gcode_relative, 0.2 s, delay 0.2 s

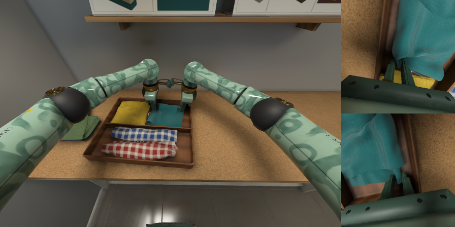R 645 -61 848, 6 15 -99, 100 -7 5, 20. L 653 89 853, 6 0 -100, -100 7 -6, 16. Base. Head 0 46. Camera 194 0 1267, 70 0 -72, 0 -100 0

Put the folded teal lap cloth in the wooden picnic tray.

T1 G91 G1 X7.2 Y0.0 Z7.1 A0.0 B-3.1 C0.2 S19.8
T2 G91 G1 X6.6 Y1.4 Z6.5 A0.0 B-3.1 C0.5 S16.0
